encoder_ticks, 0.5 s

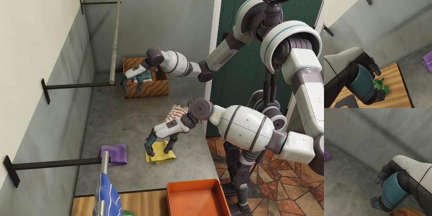R joints 33 19 -21 109 10 -84 25, 716 -154 995, 14 0 -99, 99 0 14, 41, tips 21 27 153, 30 88 154, 5 89 154. L joints 15 73 -12 124 34 -63 54, 604 445 1088, 24 5 -97, -95 -17 -25, 42, tips 21 -27 153, 30 -89 155, 6 -90 154. Torso joints 565. Base. Camera 663 1251 1913, -7 -79 -60, -100 10 -1
2422,2264,1811,3288,2158,1094,2333,41,21,27,153,30,88,154,5,89,154,2221,2876,1914,3462,2434,1334,2667,42,21,-27,153,30,-89,155,6,-90,154,565,0,0,2048

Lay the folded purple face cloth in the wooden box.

2477,2184,1692,3211,2071,1099,2423,41,21,27,153,29,89,155,5,89,154,2221,2876,1914,3462,2434,1334,2667,42,21,-27,153,30,-89,155,6,-89,154,565,0,0,2048
